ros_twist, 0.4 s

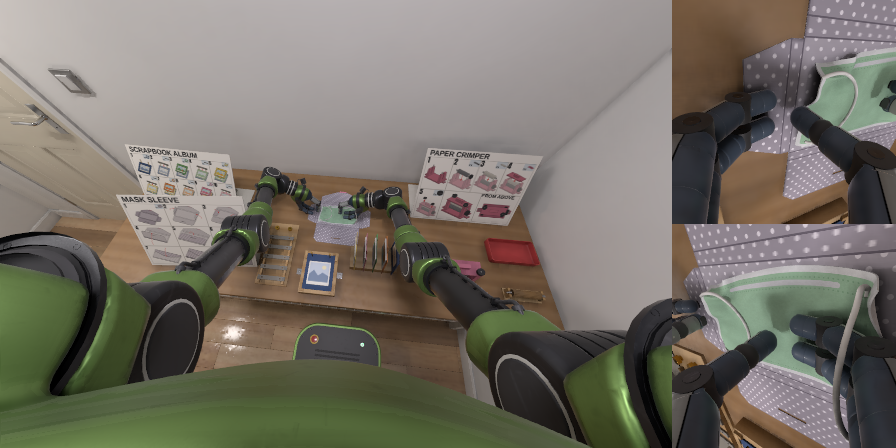R 637 28 22, 3 56 -83, -5 -83 -56, 10, tips 0 -14 145, 12 13 146, -12 13 146. L 642 162 22, -2 -41 -91, -4 -91 41, 11, tips 0 14 145, 12 -14 147, -12 -14 147. Base. Head 6 60. Camera 101 7 861, 49 5 -87, 10 -99 0

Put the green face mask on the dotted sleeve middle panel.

right_twist: {linear: {x: 0.000, y: 0.000, z: 0.000}, angular: {x: 0.00, y: 0.00, z: 0.00}}
right_gripper: {position: 0.013}
right_thumb: {thumb_x: 0.000, thumb_y: 0.000, thumb_z: 0.000}
right_index: {index_x: 0.000, index_y: 0.002, index_z: 0.003}
right_middle: {middle_x: 0.000, middle_y: 0.000, middle_z: 0.000}
left_twist: {linear: {x: 0.000, y: -0.038, z: 0.042}, angular: {x: 0.04, y: 0.01, z: 0.00}}
left_gripper: {position: 0.011}
left_thumb: {thumb_x: 0.000, thumb_y: 0.000, thumb_z: 0.000}
left_index: {index_x: 0.000, index_y: 0.006, index_z: -0.002}
left_middle: {middle_x: 0.000, middle_y: 0.007, middle_z: -0.004}
cmd_vel: {linear: {x: 0.000, y: 0.000}, angular: {z: 0.000}}
head: {pan: 0.00, tilt: 0.00}
